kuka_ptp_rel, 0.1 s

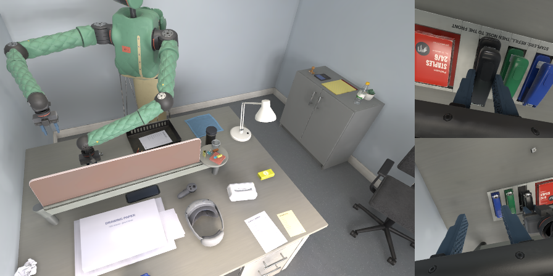R joints 90 44 -96 92 90 -84 17, 860 -254 331, 0 0 -100, -51 86 0, 52. L joints 74 13 -98 68 75 -74 -90, 896 -50 95, 6 4 -100, 52 -86 0, 27. Torso joints 795. Base. Camera 1841 676 1345, -74 -4 -68, -12 99 7

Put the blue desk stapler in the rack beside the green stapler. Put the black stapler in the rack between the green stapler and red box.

L: PTP_REL {A1 -0.39, A2 -0.21, A3 -0.21, A4 -0.27, A5 -0.52, A6 0.28, A7 0.20}
L: GRIP(18.1)
